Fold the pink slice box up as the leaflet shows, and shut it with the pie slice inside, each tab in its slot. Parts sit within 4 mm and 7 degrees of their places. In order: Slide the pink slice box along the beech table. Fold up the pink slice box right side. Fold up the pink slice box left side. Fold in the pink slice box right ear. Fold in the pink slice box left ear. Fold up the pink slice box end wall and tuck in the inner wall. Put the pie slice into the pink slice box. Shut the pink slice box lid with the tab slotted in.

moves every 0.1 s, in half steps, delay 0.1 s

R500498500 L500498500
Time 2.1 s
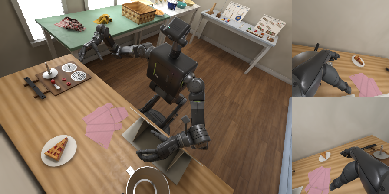C549 R438645442530557423408495461096t515488623i521606624m504606625r487607622l472604602e469683529 L526648314430558542551499586096t515512623i521394624m504394625r487393622l472396602e612685338

E491502
E470505
E438511
R503498500 E405517
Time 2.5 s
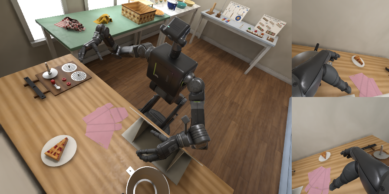C549 R438645442530557423408495461096t515488623i521606624m504606625r487607622l472604602e469683529 L526648314430558542551499586096t515512623i521394624m504394625r487393622l472396602e611685338

E377522
E359525
E353526
E360525
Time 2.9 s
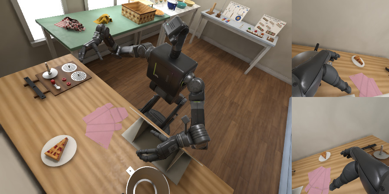C549 R438645442530557423408495461096t515488623i521606624m504606625r487607622l472604602e469683529 L526648314430558542551499586096t515512623i521394624m504394625r487393622l472396602e611685338

L502500500 E380521
E409516
E445510
L502498499
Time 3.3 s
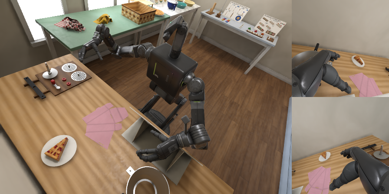C549 R438645442530557423408495461096t515488623i521606624m504606625r487607622l472604602e469683529 L526648314430558542551499586096t515512623i521394624m504394625r487393622l472396602e612685338

hold
hold
hold
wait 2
R502484462 L494468507
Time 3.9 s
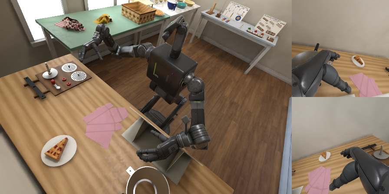C549 R438645442530557423408495461096t515488623i521606624m504606625r487607622l472604602e469683529 L526648314430558542551499586096t515512623i521394624m504394625r487393622l472396602e612685338

R501470422 L484436514
R502462404 L478424519
R504464408e448400498 L474434521
R503466415e452414482 L473440523
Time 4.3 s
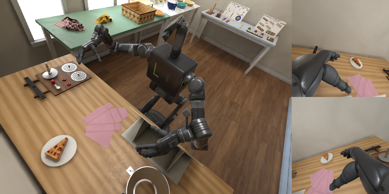C549 R438641430530557424408496460096t515488623i521606624m504606625r487607622l472604602e462672529 L524639316430558542551499586096t515512623i521394624m504394625r487393622l472396602e607679334

R500468425e452462445 L472448526
R501470431e455498417 L472454526
R504480452 L480472518
hold
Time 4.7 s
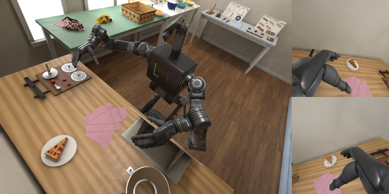C549 R438635414530557424408496461096t515488623i521606624m504606625r487607622l472604602e452662520 L518629321431558542551499586096t515512623i521394624m504394625r487393622l472396602e599671330

R503496497
hold
hold
R503498501
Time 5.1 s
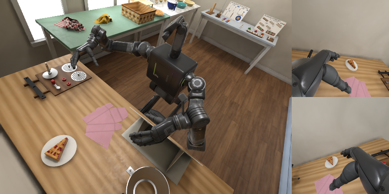C549 R438634412530557423408495461096t515488623i521606624m504606625r487607622l472604602e451662516 L516627322430558542551499586096t515512623i521394624m504394625r487393622l472396602e598670330

hold
L503496501
hold
hold
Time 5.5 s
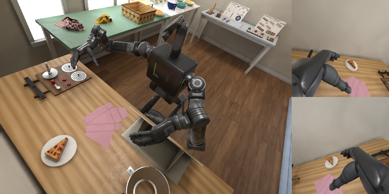C549 R438634411530557423408496461096t515488623i521606624m504606625r487607622l472604602e451662516 L516627322430558542551499586096t515512623i521394624m504394625r487393622l472396602e598670330

hold
hold
B497497500
B491492501
B484485502
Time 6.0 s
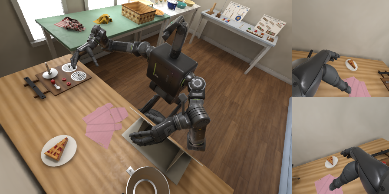C549 R438634412530557423408496461096t515488623i521606624m504606625r487607622l472604602e451662517 L516627322430558542551499586096t515512623i521394624m504394625r487393622l472396602e598669331

B478478503
B471472504
L499496507 B466467505
B461462506
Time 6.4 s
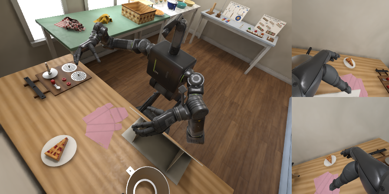C549 R439634423530557424408495460096t515488623i521606624m504606625r487607622l472604602e451662528 L518627334430558542550499586096t515512623i521394624m504394625r487393622l472396602e599669343

B457458506
B453455507
B451452507
B450451507
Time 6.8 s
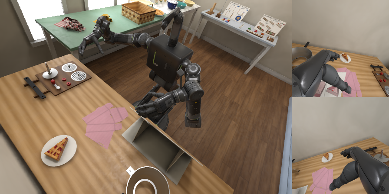C549 R440634445532557424409495458096t515488623i521606624m504606625r487607622l472604602e449662551 L520627358429558540549499587096t515512623i521394624m504394625r487393622l472396602e601670369

B450451507
B449450507
B452453507
B454455506
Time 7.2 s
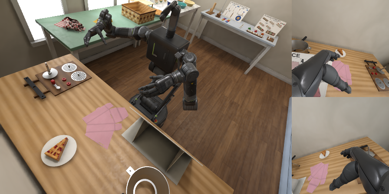C549 R440634473534557425410495456096t515488623i521606624m504606625r487607622l472604602e447662578 L522627388428558539547499588096t515512623i521394624m504394625r487393622l472396602e603670399

B457459506
B460462506
B465466505
B472472504
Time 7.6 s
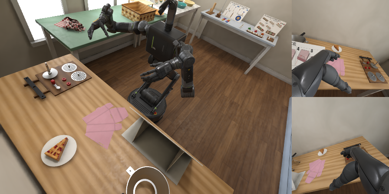C549 R440634497535557425411495455096t515488623i521606624m504606625r487607622l472604602e445662602 L524627413428558537545499589096t515512623i521394624m504394625r487393622l472396602e604670426

B477478503
B484485502
B491491501
hold
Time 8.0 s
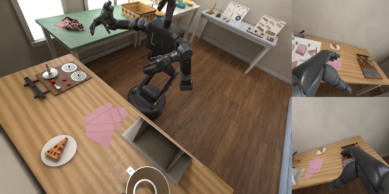C549 R439634510536557426411495454096t515488623i521606624m504606625r487607622l472604602e444662615 L524627427427558536544499590096t515512623i521394624m504394625r487393622l472396602e605670441

hold
hold
hold
hold
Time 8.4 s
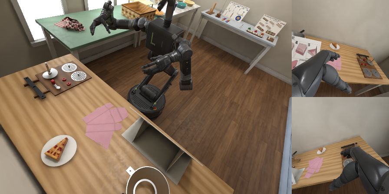C549 R439634510536557426411496454096t515488623i521606624m504606625r487607622l472604602e444662616 L524627427427558537544499590096t515512623i521394624m504394625r487393622l472396602e605670442

hold
hold
hold
E501499
E512495
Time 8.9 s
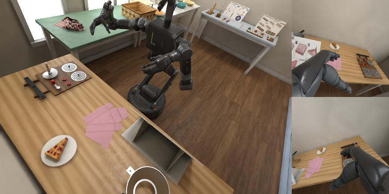C549 R439634511536557426411496454096t515488623i521606624m504606625r487607622l472604602e444662616 L524627427427558537544499590096t515512623i521394624m504394625r487393622l472396602e604670441

E536485
E569471
E602457
E628446
